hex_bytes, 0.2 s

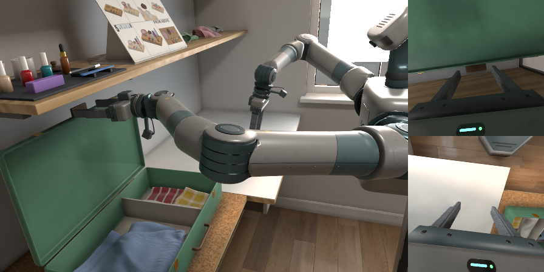R 185 516 1269, -16 98 7, -40 0 -92, 90. L -373 265 936, -95 6 32, -32 0 -95, 93. Base. Camera 738, -2 38 93, 100 7 0

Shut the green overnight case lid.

8008008008008008004BD7FE801842800800800467800800800
